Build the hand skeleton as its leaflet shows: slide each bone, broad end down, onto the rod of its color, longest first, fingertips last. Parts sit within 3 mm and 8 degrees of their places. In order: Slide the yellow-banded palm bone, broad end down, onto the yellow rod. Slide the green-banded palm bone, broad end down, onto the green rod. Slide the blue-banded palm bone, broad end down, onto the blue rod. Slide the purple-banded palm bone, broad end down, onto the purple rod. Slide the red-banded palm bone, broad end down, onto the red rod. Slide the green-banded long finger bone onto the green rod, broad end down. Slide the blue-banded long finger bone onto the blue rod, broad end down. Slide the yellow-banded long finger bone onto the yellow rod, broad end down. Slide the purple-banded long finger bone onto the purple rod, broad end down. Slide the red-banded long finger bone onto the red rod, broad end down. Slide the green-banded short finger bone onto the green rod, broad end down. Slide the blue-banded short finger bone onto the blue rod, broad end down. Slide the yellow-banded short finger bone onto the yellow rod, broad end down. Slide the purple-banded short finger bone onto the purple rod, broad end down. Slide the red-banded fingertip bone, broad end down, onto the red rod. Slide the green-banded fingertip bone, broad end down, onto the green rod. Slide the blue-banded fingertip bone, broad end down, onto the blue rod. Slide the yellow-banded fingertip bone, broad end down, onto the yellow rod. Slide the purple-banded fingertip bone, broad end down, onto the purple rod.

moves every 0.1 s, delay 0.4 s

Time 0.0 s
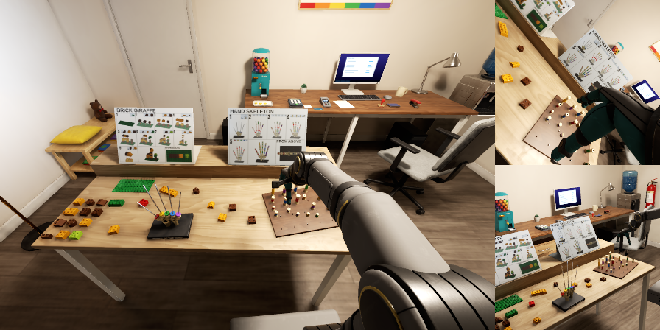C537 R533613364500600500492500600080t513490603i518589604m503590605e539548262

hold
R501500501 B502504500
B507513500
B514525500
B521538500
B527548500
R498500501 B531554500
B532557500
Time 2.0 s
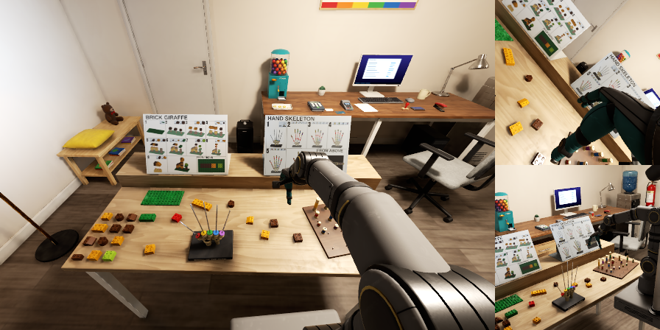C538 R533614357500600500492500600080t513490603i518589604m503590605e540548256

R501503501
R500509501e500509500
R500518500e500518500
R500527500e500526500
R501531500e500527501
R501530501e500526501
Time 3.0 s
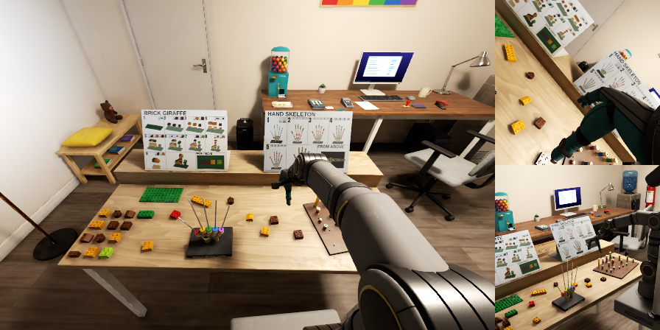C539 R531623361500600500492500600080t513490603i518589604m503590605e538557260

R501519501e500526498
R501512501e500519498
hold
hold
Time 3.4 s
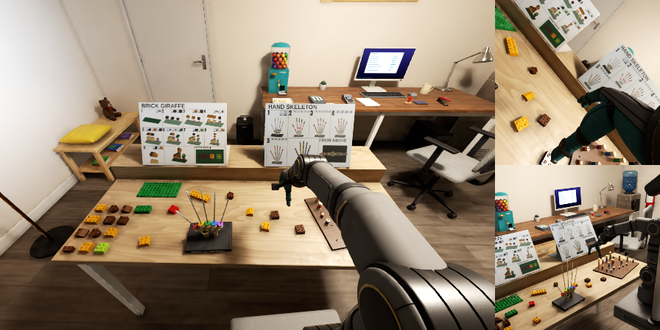C538 R532619364500600500493500600080t513490603i518589604m503590605e538553263

hold
hold
hold
hold
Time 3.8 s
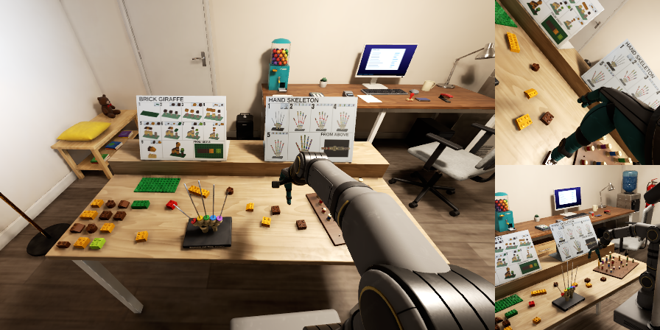C538 R536617361500600500492500600080t513490603i518589604m503590605e543552259

hold
Ri501500500m501500500
Ri502500500m502500500
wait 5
R507501506500500498500t500504501i500492501m500495500
R515504512500500496500t500510501i500487501m500489500
R529510523500501491500t500511501i500486501m500488500
R540516532501501487500t500513500i500489500m500488500
R547520538501502483500t500511500i500489500m500488500
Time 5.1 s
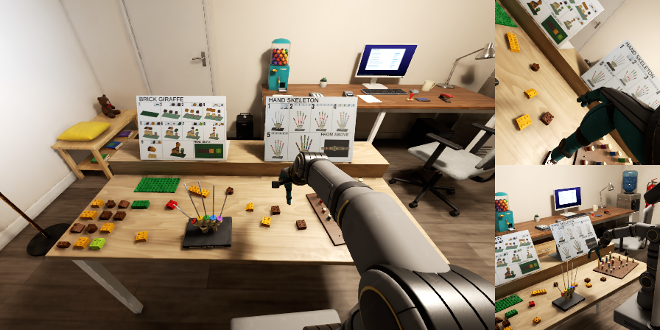C538 R536617361500600500492500600080t513490603i520589604m505590605e543552259

R550522540502502480500t500511500i500489500m500488500
R550523540501502479500t500513500i500489500m500488500
R550523540502501478500t500511500i500495500m500489500
R550524540502501479500t500509500i500495500m500495500
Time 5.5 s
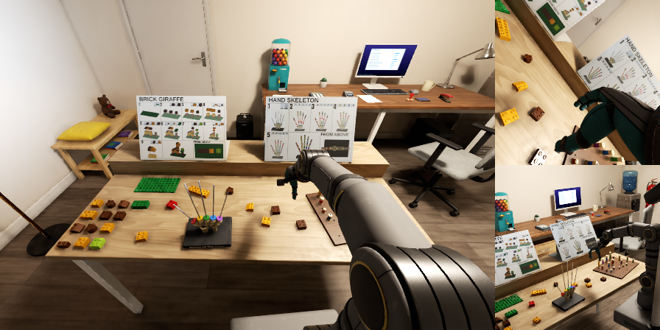C538 R544620367508600500492501600062t513501605i520574606m505577605e543552266

R548525538502501480500t500503500m500496500
R543524533501501483500t500499500i500498500m500499500
R536522526501501487500t500506499i500495499m500495499
R525517518501501491500t500502500i500499500m500499500
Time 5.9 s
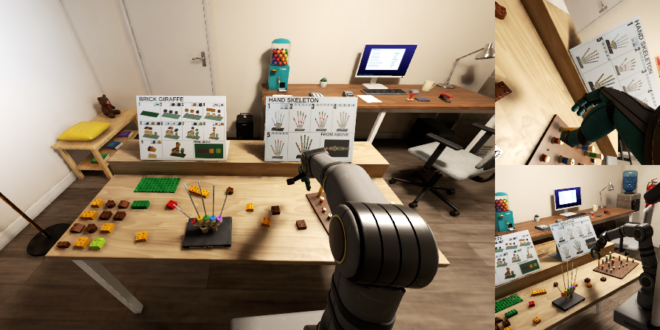C538 R561628381531595501495501600034t513515605i520562606m505563605e543555281

R515513511502501494500t500505499i500497499m500498499
R507507505t500499500i500502500m500501500
R503503502
hold
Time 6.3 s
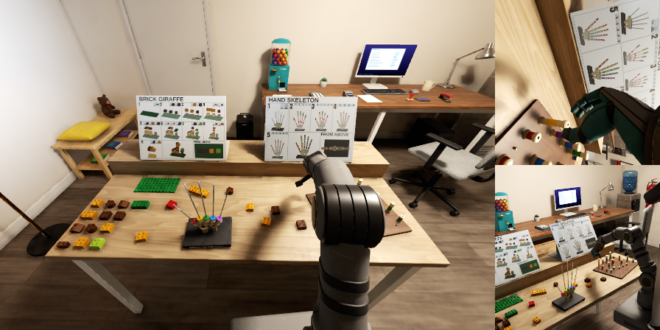C538 R578637393551586501496501600025t513520604i520557605m505558605e541564298

hold
hold
hold
hold
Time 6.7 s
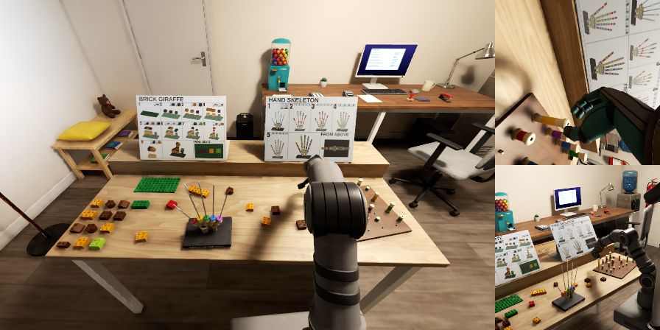C538 R581639395554584502497500600024t513521604i520558605m505558605e540565300

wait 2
R502507499
R503515499
R505520498
R505519498
R504513499
R502507499
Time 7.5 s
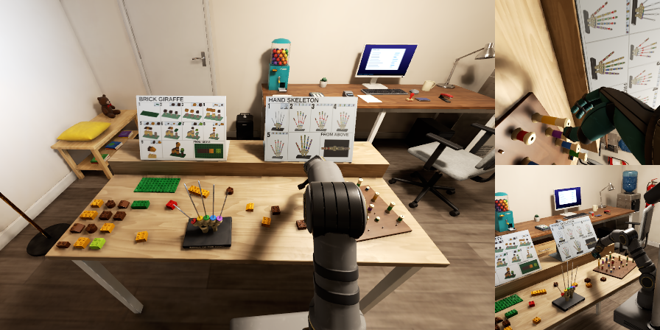C538 R581641395554584502497499600025t513520604i520559605m505558605e540566300

hold
R500500500t500502500i500498500m500498500
Rt500504500i500496500m500496500
Rt500504500i500496500
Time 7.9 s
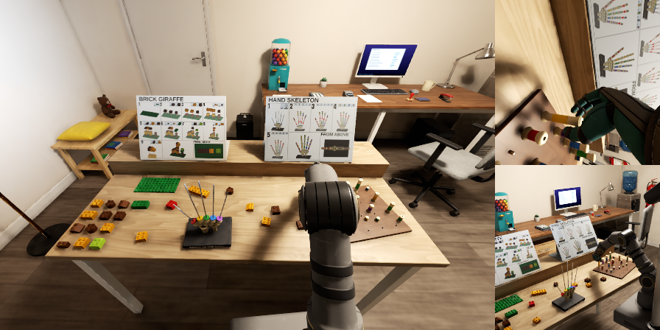C538 R582646395554584502497500600025t513520604i520559605m505558605e539568302

Rt500504500i500496500m500496500
Rt500503500i500496500m500496500
Rt500503500i500496500m500496500
Rt500503500i500495500m500496500
Rt500504500i500495500m500496500
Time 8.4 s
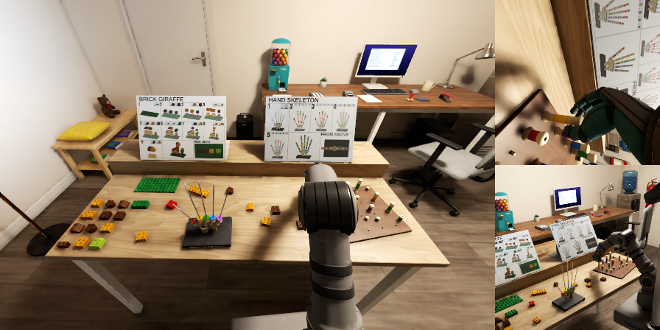C538 R582646395554584502497500600018t513524604i520555605m505555605e539568302

Rt500504500i500495500m500496500
Rt500499500m500499500
Rt500504499i500499499m500499499
Rt500506498i500499499m500499499
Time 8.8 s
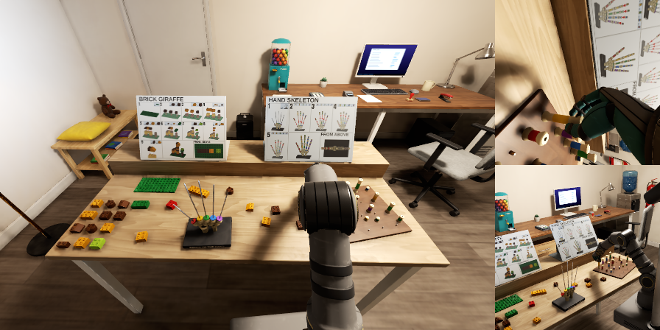C538 R582646395554584502497500600011t513527604i520551605m505551605e539568302

Rt501508498i500498499m500497499
hold
Ri499497499
hold
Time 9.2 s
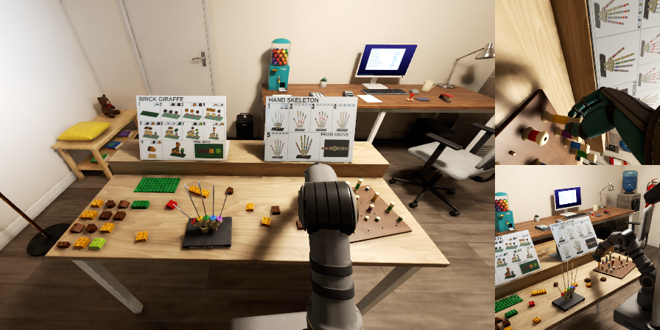C538 R582646395554584502497500600009t513527605i520548605m505549605e539568302

hold
R500493500
R499486500
R492475497500499500500
R483469494500498500500
R468464489499497500500
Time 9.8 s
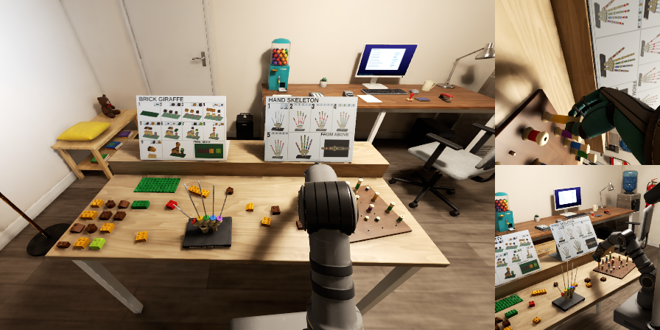C538 R582646395554584502497500600007t513528604i520548605m505549605e539568302

R456462485499497500500
R448463483499497500500
R445464481500496500500
R444466481500496500500
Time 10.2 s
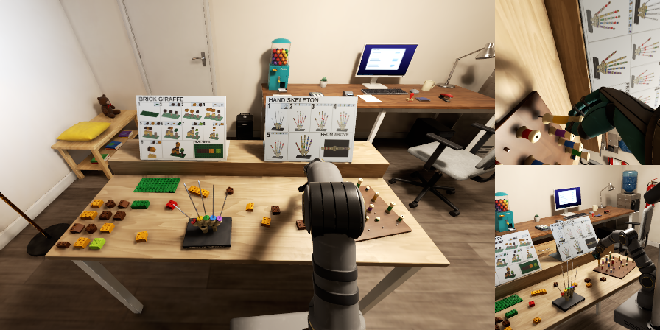C538 R580640394554584503496499600007t513528604i520548605m505549605e539564299

R443467481500496500500
R443467481500496500500
R443467482500495499500
R444467481499495499500
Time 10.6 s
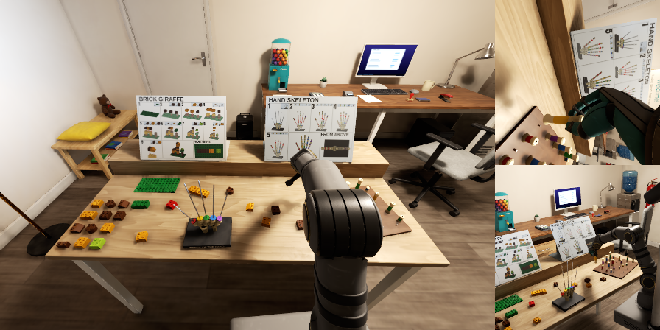C538 R564627389554584505492500600007t513529604i520549605m505548605e536558288

R444467481499495499500
R444467481499495500500
R444467482500495500500
R443467482500495500500
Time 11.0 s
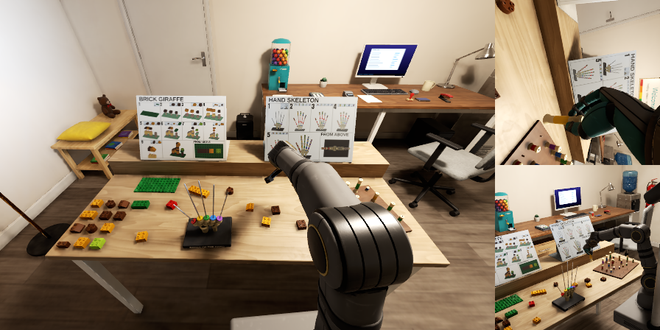C538 R542614381555583509486499599007t513529604i520549605m505548605e536554276

R443467482500496500500
R443468481500495500500
R444468481500495500500
R444469481500495500500
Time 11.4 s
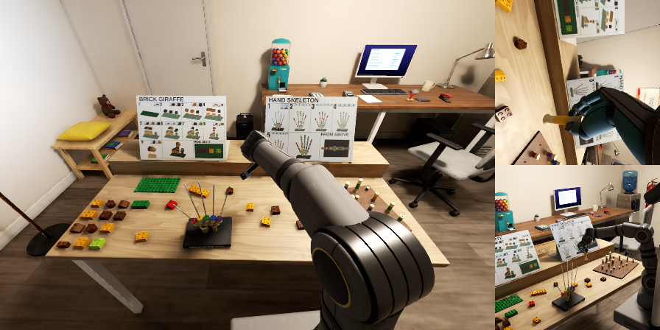C538 R523603375554583512479500598007t513529604i520549605m505548605e535553272

R444469482499495500500
R443471482499496500500
R442472481500496500500
R441474480500496500500
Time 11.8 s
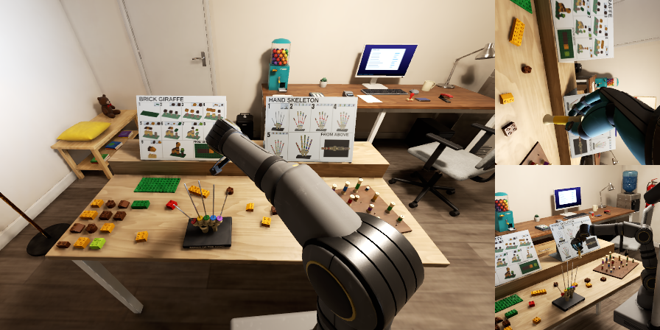C538 R505593369554583515475499597007t513529604i520549605m505548605e533553272

R440477480500495499500
R440483480500495499500
R442490481500496499500
R451502483500497500500
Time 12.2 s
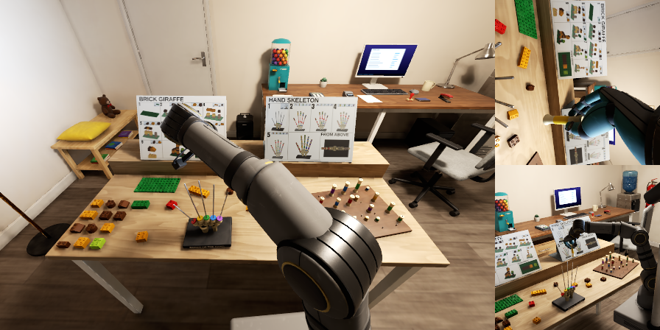C538 R486583362553583517470500595007t513529604i520549605m505548605e526556275

R462511487
R478516493500498500500
R490514497
R498510500
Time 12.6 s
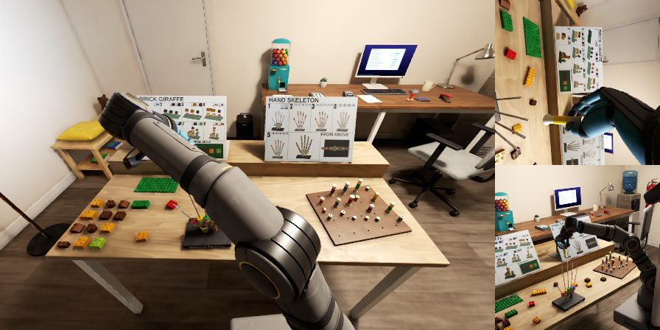C538 R465576355553582520464500593007t513529604i520549605m505548605e513563280

R501504500
hold
hold
hold
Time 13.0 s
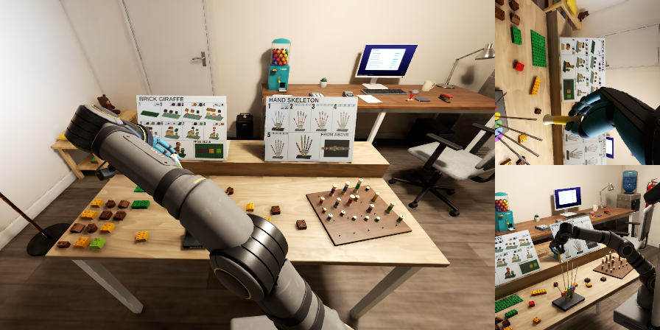C538 R450580355553582521463501593007t513529604i520549605m505548605e502566284

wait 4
R502499501
hold
hold
R502503498499500502500
R503505496498500504500
R504506496
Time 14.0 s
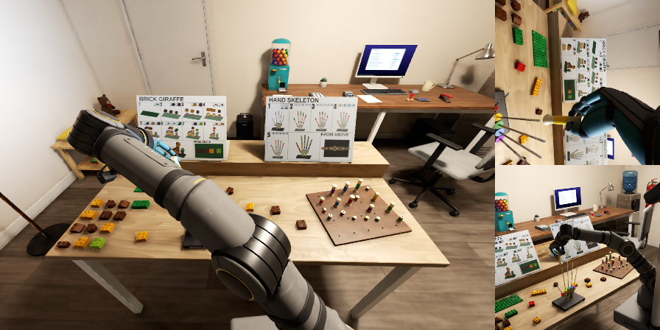C538 R455582351553582521462501593007t513529604i520549605m505548605e507567281

R503504498498500502500
R502505500
R502507500
R503516501
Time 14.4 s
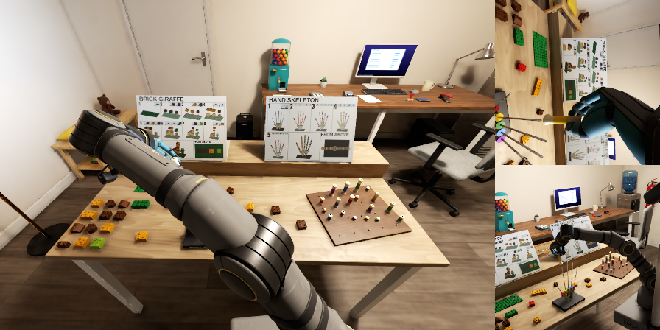C538 R451582354551583520462501593007t513529604i520549605m505548605e503565283

R505525500
R505536501
R506543501
R507547501
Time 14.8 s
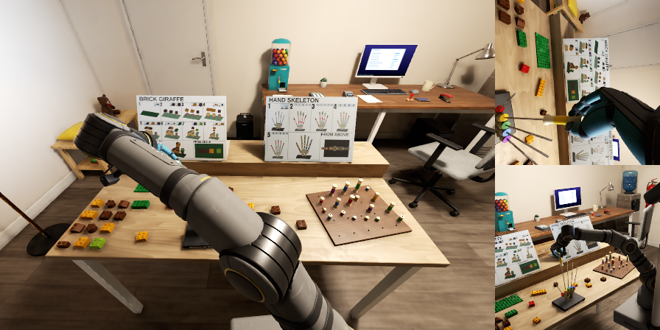C538 R451584353550585519462502593007t513529604i520549605m505548605e505563283

R507548501
R507548501
R507548501
R507547501
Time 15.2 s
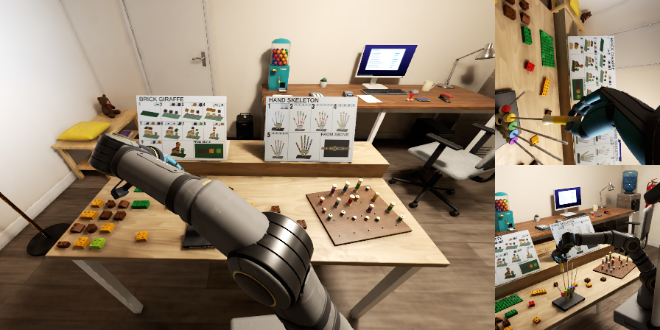C538 R457595350550585519462502593007t513529604i520549605m505548605e513562278

R507543501
R505533501
R504521501
R502510501
